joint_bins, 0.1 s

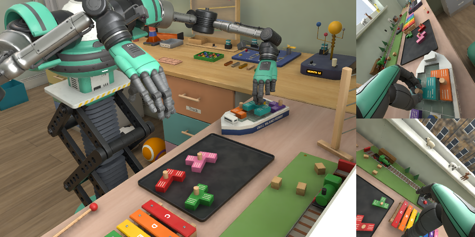R joints 79 55 -50 114 -120 93 -133, 525 -208 290, 0 0 -100, 100 0 0, 96, tips 15 -12 123, 21 106 124, 4 106 125, -13 107 122, -28 104 102. L joints 44 69 -40 89 108 -68 -67, 489 334 80, 3 -3 -100, -32 95 -4, 5, tips 15 -36 124, 24 -57 125, 6 -54 126, -10 -43 56, -22 -42 51. Torso joints 242. Base. Camera 1032 -653 591, -62 64 -46, 75 66 -8

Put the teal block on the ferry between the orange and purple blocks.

128 128 128 128 128 128 128 255 128 128 128 128 128 128 128 128 128 128 128 128 128 128 128 127 128 128 129 128 129 128 0 128 128 128 128 128 128 128 128 128 128 128 128 128 128 128 128 128 128 128
